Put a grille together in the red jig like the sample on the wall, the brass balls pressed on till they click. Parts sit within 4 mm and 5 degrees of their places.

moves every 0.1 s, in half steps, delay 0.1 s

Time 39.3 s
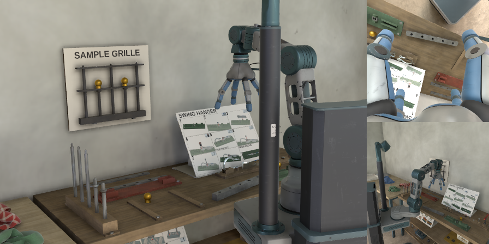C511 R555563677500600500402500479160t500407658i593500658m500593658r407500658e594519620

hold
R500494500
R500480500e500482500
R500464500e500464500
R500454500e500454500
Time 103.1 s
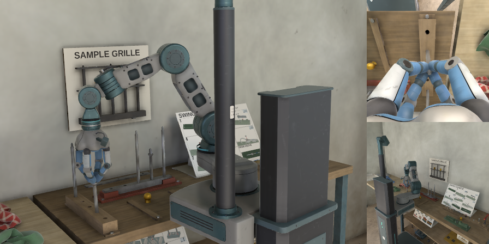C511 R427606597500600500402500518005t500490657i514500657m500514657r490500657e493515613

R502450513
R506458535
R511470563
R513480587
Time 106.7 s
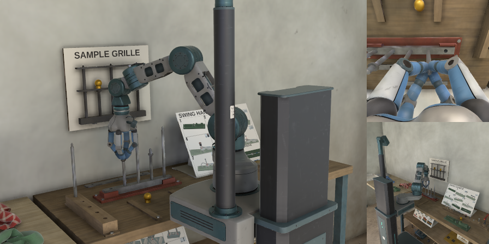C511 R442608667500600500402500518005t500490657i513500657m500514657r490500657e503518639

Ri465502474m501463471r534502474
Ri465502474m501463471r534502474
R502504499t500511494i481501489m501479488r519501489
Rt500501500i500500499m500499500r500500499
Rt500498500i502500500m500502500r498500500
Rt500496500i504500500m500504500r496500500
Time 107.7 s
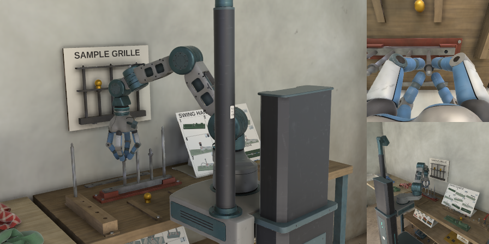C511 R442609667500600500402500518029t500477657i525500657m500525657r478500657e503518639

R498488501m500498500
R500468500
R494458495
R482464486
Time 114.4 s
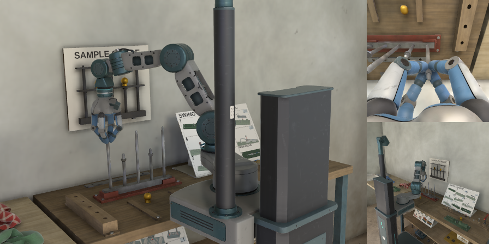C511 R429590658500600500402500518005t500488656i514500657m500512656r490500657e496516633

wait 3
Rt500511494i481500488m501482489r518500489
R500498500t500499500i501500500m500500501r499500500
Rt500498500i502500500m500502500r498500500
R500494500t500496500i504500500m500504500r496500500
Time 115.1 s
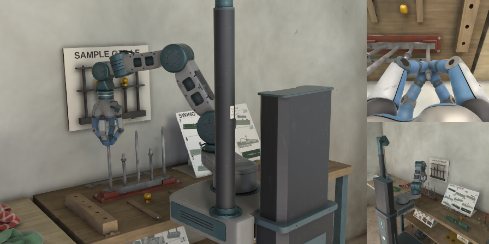C511 R429592658500600500402500518007t500487656i515500657m500513657r489500657e496516634

R500476500t500490500i510500500m500511499r487500500
R500456500t500479500i521500499m500522499r477500499
R500448500t500483501i516500500m500518500r481500500
R501452502500502500500t500490501r489500500
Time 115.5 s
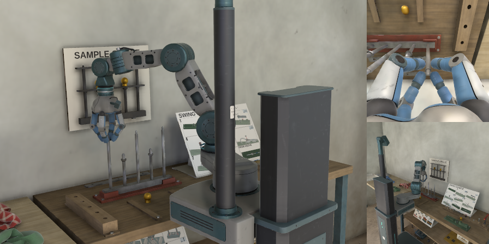C511 R429587658500600500402500518029t500476656i525500657m500523657r477500657e497515633

R504454519500512500500
R508460539500522500500
R511480556499528498500
R510504562499532498500
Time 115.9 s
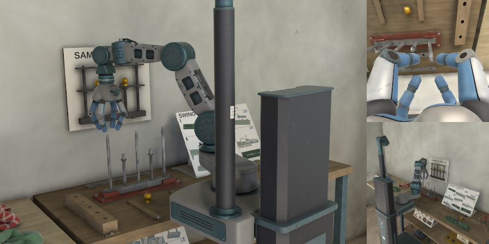C511 R430577662499600500403499526050t500466657i535500657m500535657r466500657e497514634

R508524559500536500500
R506538553500538500500e496516525
R504546544502538499500e495518521
R504548536503536500500
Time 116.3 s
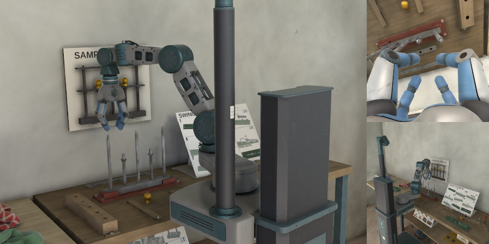C511 R432581674500600499413500550050t500466657i535500657m500535657r466500657e495517640

R503548532501536502500
R507548530500536500500
R507548530500536500500
R507548527501536502500
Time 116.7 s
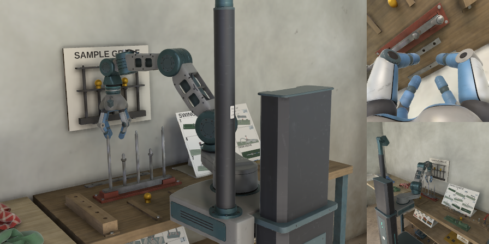C511 R433591682500600500430501571050t500466657i535500657m500535657r466500657e493520644

R509548526501536502500
R510548525500536500500
R512550523500536500500
R512550521500536500500
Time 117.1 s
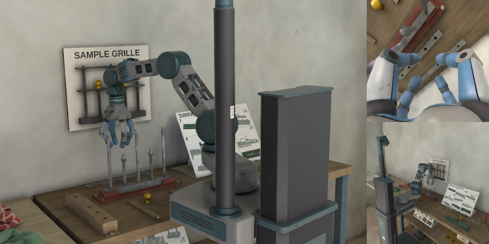C511 R434602687500600500451500587050t500466657i535500657m500535657r466500657e492523647

R515550521501538502500
R517552520501538502500
R523554518500536500500
R527554517500536500500
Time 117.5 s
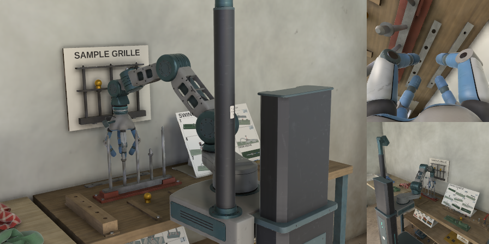C511 R438613692500600500477500597050t500466657i535500657m500535657r466500657e492525650

R532558517500536500500
R536560516501536502500
R537560513501532502500
R535554511500528500500
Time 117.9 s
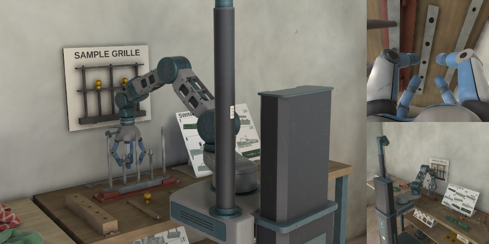C511 R444625695500600500503500600050t500466657i535500657m500535657r466500657e493527654

R525546507500518500500
R512536503
R503520498
hold
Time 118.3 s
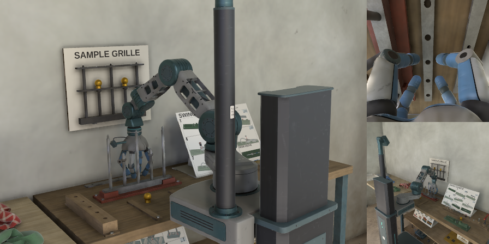C511 R449635697500600500517500598050t500466657i535500657m500535657r466500657e494530657

R500500500
hold
R498502501
R500514503e500514507
R501528504
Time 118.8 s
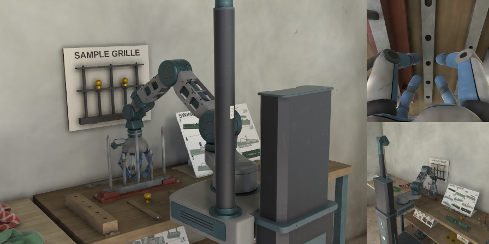C511 R449637697500600500517500599050t500466657i535500657m500535657r466500657e493530657

R502536503
R500532503
R500518500
R500506500
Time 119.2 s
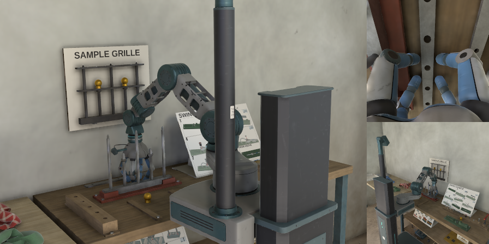C511 R449643697500600500517500599050t500466657i535500657m500535657r466500657e492534659

hold
hold
Rt500505500i496500500m500496500r504500500
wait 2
Rt500505500i496500500m500496500r504500500
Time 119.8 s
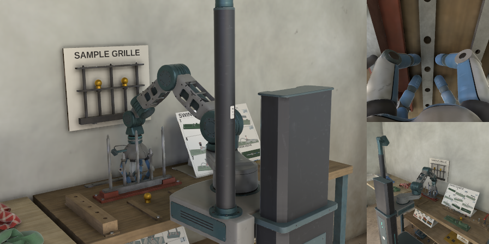C511 R449643697500600500517500599045t500468657i532500657m500532657r468500657e492534659

Rt500505500i496500500r504500500
Rt500505500m500496500
Rt500505500i496500500m500496500r504500500
R501504502502500499500t500499500i496500501r504500501
Rt500501499i501500500m500501500r499500500
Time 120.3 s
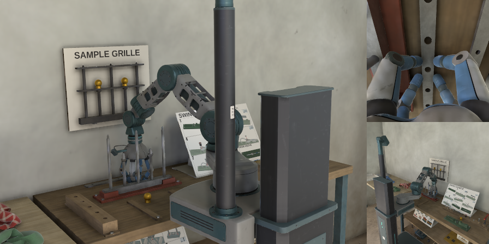C511 R449643697500600499517501599036t500473658i528500657m500528657r473500657e492534659

Rt500506497i494500497m500494497r507500497
hold
Rt500505499m500494498
R500502503i495500498
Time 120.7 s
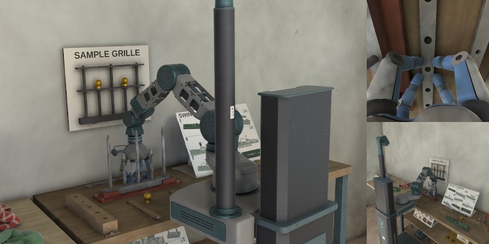C511 R449643697500600500517500599030t500476656i525500656m500525656r475500657e492534659

R500502503t500503499i495500498m500496499r505500498
R500500503t500504498i495500498m500495498r506500497
R500498503t500505498i493500498m500494498r507500497
R501496502i492500497m500493497r508500497
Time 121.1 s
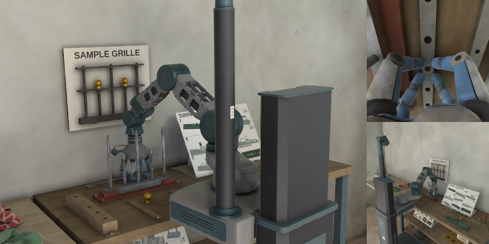C511 R449643697500600500517500599027t500477656i523500655m500523655r477500656e492534659

R500494500t500506497i491500496m500491496r509500496
R500486500t500507497i490500495m500490495r510500495
R500472500i489500495m500489495r512500495
R497458500t500508496i487500494m500488494r513500494
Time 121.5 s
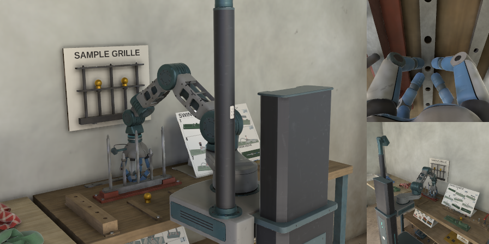C511 R449641698500600500517500599027t500477656i523500656m500523655r477500656e492533659

R494446499t500509496i486500494m500487494r514500494
R487428499t500510496i485500493m500485493r515500493
R484408499t500510495i484500492m500484492r516500492
R484396495t500511495i483500491m500483492r517500491
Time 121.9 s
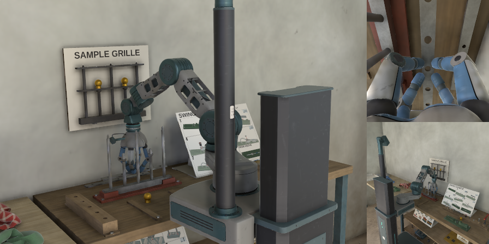C511 R448628697500600500517500599027t500477656i523500656m500523656r477500656e494529656

R484392492t500512494i482500490m500482491r518500490
R485392486t500513494i480500490m500481490r520500490
R485392483i479500489m500480489r521500489
R490394475t500514493i478500488m500479489r522500488
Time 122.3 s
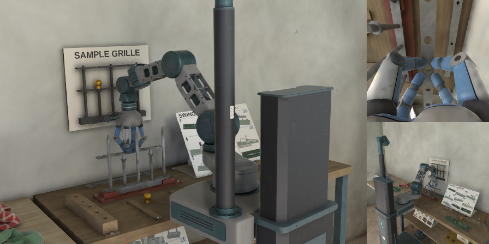C511 R444606695500600500517500599027t500477656i523500656m500523656r477500656e497522650

R494396467t500515493i477500488m500478488
R500402456500502500500t500516492i476500487m500476487r524500487e521478470
R505408442i475500486m500475486r525500486
R514422428t500517491i474500485r526500485
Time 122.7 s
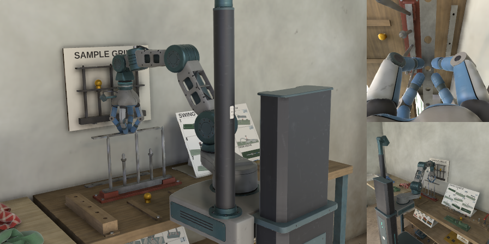C511 R443585687500600501518499598027t500477656i523500656m500523656r477500656e500517644

R520438414t500518490i473500484m500473484r527500484
R524458406
R525480405t500519490i471500483m500471483r529500483
R523500419t500520489i470500482m500470482r530500482
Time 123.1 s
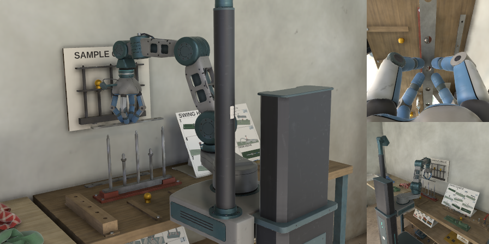C511 R448573670499600501518499598027t500477656i523500656m500523656r477500656e509510633

R516512444t500521489i469500481m500469481r531500481
R508514470t500521488i468500480m500469480r532500480
R502508489
R500502497
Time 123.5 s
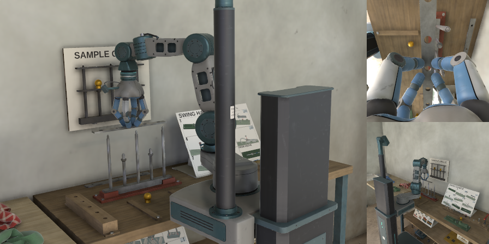C511 R450576659500600501518499598027t500477656i523500656m500523656r477500656e515508627

hold
hold
R504498522499500498500
R507498544
